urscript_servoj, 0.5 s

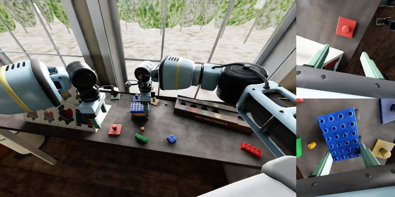R joints 120 20 -99 73 -86 82 -22, 595 -109 868, 0 0 -100, 97 -25 0, 62. L joints 125 25 -98 91 96 -85 -40, 537 105 915, 0 1 -100, -97 26 0, 75. Torso joints 383. Base. Camera 202 -20 1293, 72 -18 -67, -25 -97 0
servoj([2.0877, 0.3427, -1.7210, 1.2795, -1.5085, 1.4383, -0.3884]) # right
rq_move(110) # right
servoj([2.1848, 0.4423, -1.7041, 1.5840, 1.6680, -1.4909, -0.6988]) # left
rq_move(80) # left
set_torso([0.383])
set_base([0.000, 0.000, 0.0000])

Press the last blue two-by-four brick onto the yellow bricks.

servoj([2.0910, 0.3450, -1.7245, 1.2892, -1.5122, 1.4430, -0.3807]) # right
rq_move(80) # right
servoj([2.1869, 0.4426, -1.7029, 1.5850, 1.6689, -1.4924, -0.6984]) # left
set_base([0.000, 0.000, -0.0001])
